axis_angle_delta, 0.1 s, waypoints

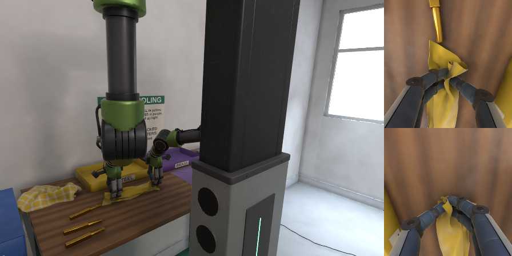R 431 -93 861, 0 0 -100, -100 0 0, 0, tips 0 -10 146, 12 6 148, -12 6 147. L 431 108 861, 0 0 -100, 100 0 0, 0, tips 0 9 145, 12 -7 148, -12 -7 148. Base. Camera -428 458 1344, 73 -66 -21, -66 -75 4

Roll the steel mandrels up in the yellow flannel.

right position: 0.0 0.0 0.0; thumb: 0.0 2.3 -1.3; index: 0.0 -2.0 -1.0; middle: 0.0 -1.8 -1.0
left position: 0.0 0.1 -0.1; rotation: 0.08 -0.04 -1.00 0.9; thumb: 0.0 -2.3 -1.3; index: 0.0 1.9 -1.0; middle: 0.0 2.0 -1.0
base: -0.1 0.0 0.0
